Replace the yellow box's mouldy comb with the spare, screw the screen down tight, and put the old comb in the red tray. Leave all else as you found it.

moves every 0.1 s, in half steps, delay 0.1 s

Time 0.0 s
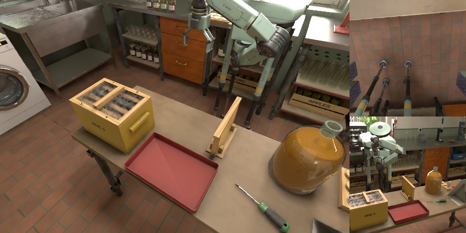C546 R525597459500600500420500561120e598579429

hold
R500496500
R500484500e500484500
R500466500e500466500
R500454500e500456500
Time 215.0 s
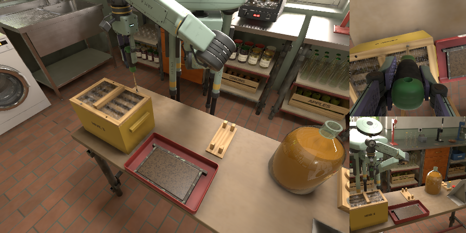C546 R455582407500600499564500423031e529565378

R500504498500614500500e502502500
R500504496500614500500e502502500
R500504496500616500500e502502498
R498504498500616500500e502500500
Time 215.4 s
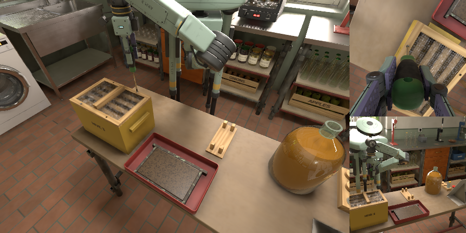C546 R455582407499600500484500401031e529565378

R498504498500614500500e500500500
R498504498500616500500e500502500
R498504498500614500500e500500500
R498504498500614500500e500500500
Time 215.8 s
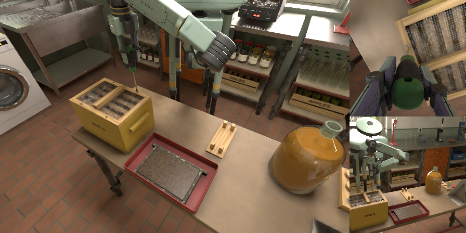C546 R455582407500600500414500449031e529565378

R496504498500616500500e500500500
R496504500500614500500e498500500
R498504500500614500500e500500500
R498504500500614502500e500502498
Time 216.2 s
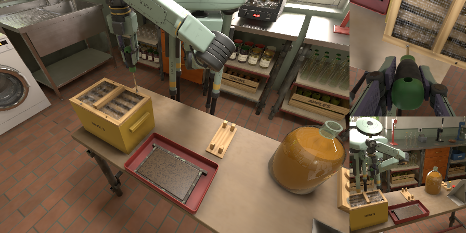C546 R455582407500600501405500532031e528565378

R498504500500614502500e500502498
R498504502500614500500e500500500
R498504502500614500500e500500500
R498504502500608500500e502500500
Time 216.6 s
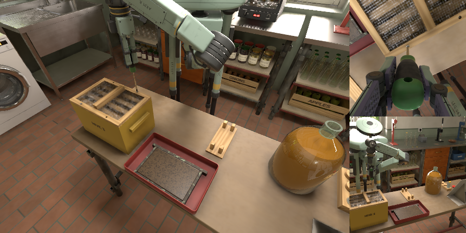C546 R455582407500600500462500593031e528565378

R498504500500566500500
Re504502500
hold
R500504500500502502500
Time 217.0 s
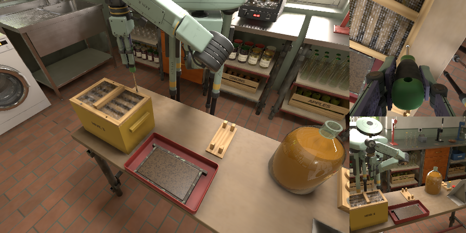C546 R454582407501600500513500599031e527565378

hold
hold
R500496500500496500500e506490506
R500490500500486500500e511478513
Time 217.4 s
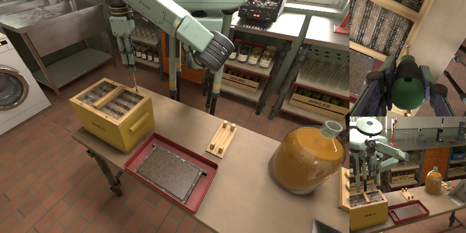C546 R455582407500600500513500599031e528565378

R500490498500450500500e526464524
R500496498500414500500e526466524
R500498498500396500500e521474519
R502500498502390500500e517484511
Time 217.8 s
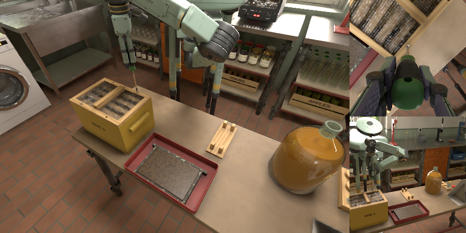C546 R454581407501600500486500599031e532559382

R502500498500386500500e508496503
R502500498500386500500e504504500
R502500500500388500500e504502500
R502498500500388500500e504500500
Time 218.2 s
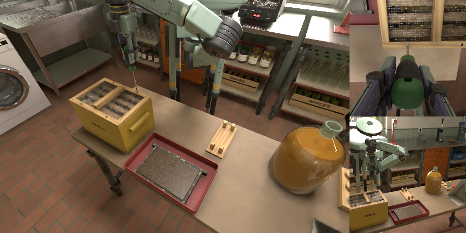C546 R455581407500600501411500546031e534557383

R502500500500388500500e502502498
R502500500500388500500e502502500
R502500500500388500500e504498502
R502500502500388500500e502500500
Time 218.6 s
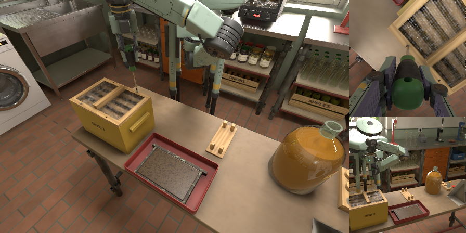C546 R455581406500600501407500462031e535557383

R500500502500388500500e500500500
R500500502500388500500e498502498
R500498502500386500500e498500500
R500500502500386500500e507486512
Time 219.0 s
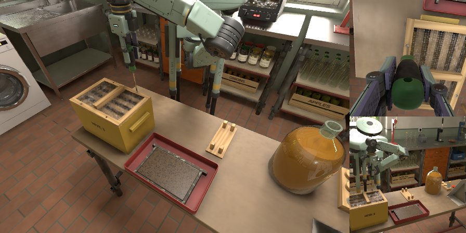C546 R455581407499600500468500405031e535557383

R500500502500390500500e509484513
R500500502500390500500e502494506
R498500502500388500500e498500500
R498498502500386500500e496500498
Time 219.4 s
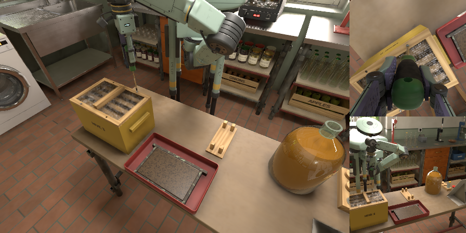C546 R455581407499600499551500414031e536555385

R498498502500386500500e496500498
R498500500500386500500e496500498
R498500500500386500500e496502498
R500500500500394500500e496502498
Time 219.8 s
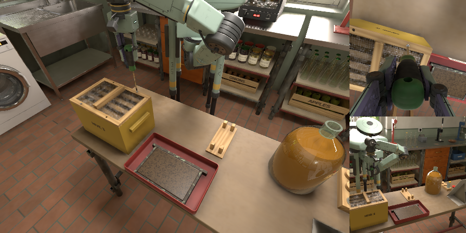C546 R455581408500600499599500483031e535555385

R500506500500434500500e495510492
R500512500500484500500e489522483
R500510500500546500500e476540470
R500506500500592500500
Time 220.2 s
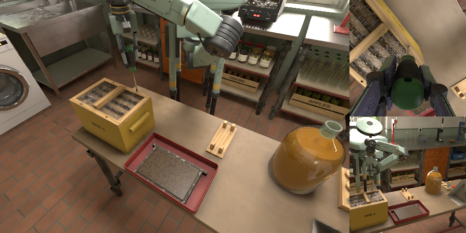C546 R455582408500600499595500531031e534557383

R500506498502610500500e472542474
R500506498502614500500e491520489
R500506498500616500500e502510494
R500506498500614500500e504506496
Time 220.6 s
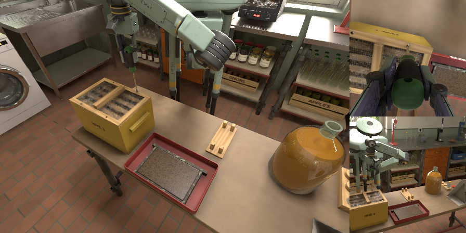C546 R455582408500600499590500457031e528564378

R500506498500614500500e504504498
R500506498500614500500e506504498
R500506498500614500500e504506498
R500506496502616500500e504506498
